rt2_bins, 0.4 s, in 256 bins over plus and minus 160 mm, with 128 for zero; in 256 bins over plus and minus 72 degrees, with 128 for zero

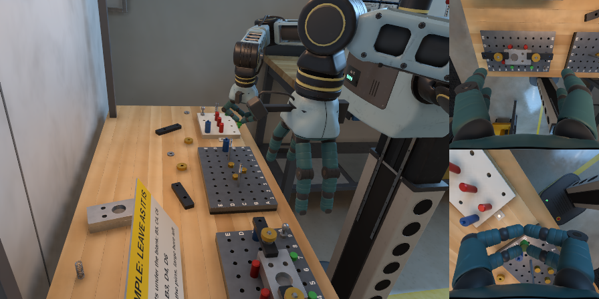R 345 -222 96, -8 -12 -99, -81 59 -1, 0, tips 19 -7 108, 19 7 108, -19 11 110, -19 -11 109. L 401 300 251, 0 0 -100, 0 -100 0, 112, tips 19 66 131, 19 -66 131, -19 -66 131, -19 66 131. Base. Camera 605 666 516, -20 -84 -50, -98 18 9

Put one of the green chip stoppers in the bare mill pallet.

0 121 176 106 128 128 128 255 128 126 129 128 130 129 128 130 130 128 126 130 128 129 128 128 128 128 0 128 128 128 128 128 128 128 128 128 128 128 128 128 128 128
